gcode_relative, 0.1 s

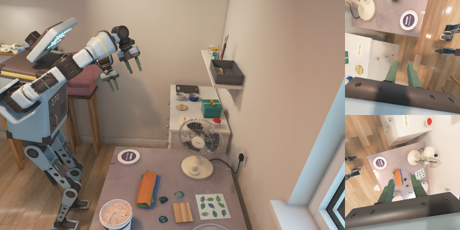R 563 -43 627, 36 -1 -93, 93 -2 36, 44. L 384 203 385, 33 -16 -93, -94 1 -34, 26. Base. Camera 750 -1331 1129, 2 86 -52, 100 1 6

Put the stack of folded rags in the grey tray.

M100 (base) -9.4 -17.3 -0.1
